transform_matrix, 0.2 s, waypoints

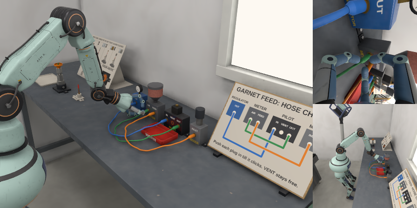R 595 91 895, 82 -19 -54, 35 -58 74, 26, tips 0 -21 133, 18 10 133, -18 11 132. Base. Camera -89 -1036 1533, 51 75 -42, 83 -56 0
matrix: 0.454 0.352 0.818 0.595 0.794 -0.578 -0.192 0.091 0.405 0.736 -0.542 0.895; gripper: 0.026; thumb: 0.000 -0.021 0.133; index: 0.018 0.010 0.133; middle: -0.018 0.011 0.132
base: 0.000 0.000 0.000

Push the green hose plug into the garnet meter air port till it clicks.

matrix: 0.453 0.351 0.819 0.600 0.798 -0.570 -0.196 0.088 0.398 0.743 -0.538 0.889; index: 0.019 0.011 0.133
